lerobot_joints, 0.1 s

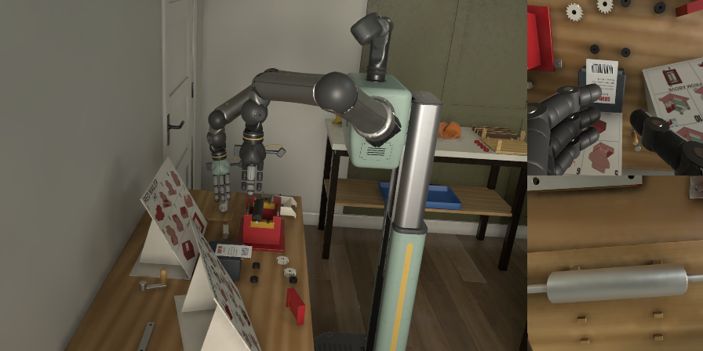R joints 93 27 -124 74 -66 18 46, 561 -240 65, -18 0 -98, -2 100 0, 126, tips 0 -90 137, 23 104 128, 0 92 137, -23 104 128. L joints 136 56 -127 123 -79 22 61, 437 302 308, -1 -1 -100, 0 100 -1, 27, tips 0 23 145, 23 -21 147, 0 -21 147, -23 -22 147. Torso joints 815. Base. Camera 385 1793 909, 1 -94 -35, -100 -3 6
{"right_j1.pos": 92.7, "right_j2.pos": 26.7, "right_j3.pos": -123.8, "right_j4.pos": 73.9, "right_j5.pos": -65.9, "right_j6.pos": 18.4, "right_j7.pos": 46.4, "right_grip.pos": 100, "right_thumb_x.pos": 0.0, "right_thumb_y.pos": -89.9, "right_thumb_z.pos": 136.6, "right_index_x.pos": 23.0, "right_index_y.pos": 103.5, "right_index_z.pos": 128.1, "right_middle_x.pos": 0.0, "right_middle_y.pos": 91.8, "right_middle_z.pos": 137.2, "right_ring_x.pos": -23.0, "right_ring_y.pos": 103.5, "right_ring_z.pos": 128.3, "left_j1.pos": 135.7, "left_j2.pos": 55.9, "left_j3.pos": -126.6, "left_j4.pos": 123.1, "left_j5.pos": -79.1, "left_j6.pos": 22.1, "left_j7.pos": 61.2, "left_grip.pos": 21, "left_thumb_x.pos": 0.0, "left_thumb_y.pos": 23.0, "left_thumb_z.pos": 144.8, "left_index_x.pos": 23.0, "left_index_y.pos": -21.2, "left_index_z.pos": 146.6, "left_middle_x.pos": 0.0, "left_middle_y.pos": -21.3, "left_middle_z.pos": 147.0, "left_ring_x.pos": -23.0, "left_ring_y.pos": -21.6, "left_ring_z.pos": 146.9, "t1.pos": 814.7, "forward.pos": 0.0, "left.pos": 0.0, "turn_left.pos": 0.0}

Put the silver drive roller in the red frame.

{"right_j1.pos": 92.4, "right_j2.pos": 26.6, "right_j3.pos": -123.7, "right_j4.pos": 73.8, "right_j5.pos": -65.6, "right_j6.pos": 18.1, "right_j7.pos": 46.5, "right_grip.pos": 100, "right_thumb_x.pos": 0.0, "right_thumb_y.pos": -89.8, "right_thumb_z.pos": 136.7, "right_index_x.pos": 23.0, "right_index_y.pos": 102.7, "right_index_z.pos": 128.4, "right_middle_x.pos": 0.0, "right_middle_y.pos": 92.3, "right_middle_z.pos": 137.3, "right_ring_x.pos": -23.0, "right_ring_y.pos": 103.3, "right_ring_z.pos": 128.6, "left_j1.pos": 135.7, "left_j2.pos": 55.9, "left_j3.pos": -126.6, "left_j4.pos": 123.1, "left_j5.pos": -79.1, "left_j6.pos": 22.2, "left_j7.pos": 61.2, "left_grip.pos": 21, "left_thumb_x.pos": 0.0, "left_thumb_y.pos": 22.4, "left_thumb_z.pos": 144.1, "left_index_x.pos": 23.0, "left_index_y.pos": -21.1, "left_index_z.pos": 146.7, "left_middle_x.pos": 0.0, "left_middle_y.pos": -21.2, "left_middle_z.pos": 147.0, "left_ring_x.pos": -23.0, "left_ring_y.pos": -21.5, "left_ring_z.pos": 146.9, "t1.pos": 814.5, "forward.pos": 0.0, "left.pos": 0.0, "turn_left.pos": 0.0}
